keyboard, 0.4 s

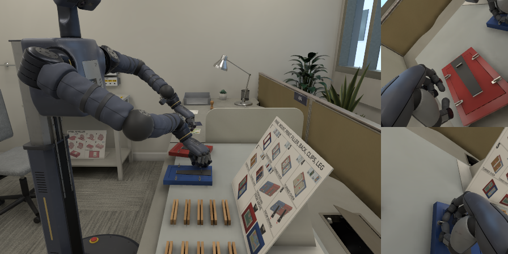R 37 492 1033, 2 100 1, 90 -1 -43, 0, tips 15 39 106, 19 53 108, 6 44 66, -10 40 59, -21 40 53. L -25 422 1307, 0 100 0, -95 0 31, 6, tips 18 -32 106, 18 -62 108, 6 -44 74, -10 -40 66, -22 -39 60. Base. Camera 541, 0 29 96, 100 1 0

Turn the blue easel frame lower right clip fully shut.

R> r6 s1 q13 thumb -4 -14 11 index -4 13 12 ring 0 1 -1 little 0 1 -1
